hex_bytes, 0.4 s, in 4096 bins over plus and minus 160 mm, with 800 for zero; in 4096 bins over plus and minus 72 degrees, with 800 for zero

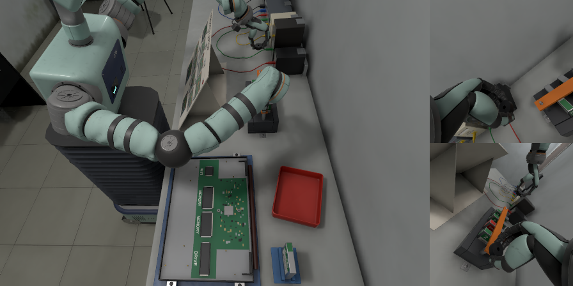R 107 610 575, 0 100 0, 20 0 98, 20, tips 13 22 104, 21 55 105, 5 54 104. L 113 564 842, 0 100 0, -99 0 -15, 21, tips 13 -21 105, 20 -54 105, 5 -55 105. Base. Camera 743, -8 81 58, 100 9 0

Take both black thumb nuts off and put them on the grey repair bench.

7DF733824801805B0CF098008267FA7F67F27FD8008008005057D19D0800805B1AED9800800800800800800800800800800800800
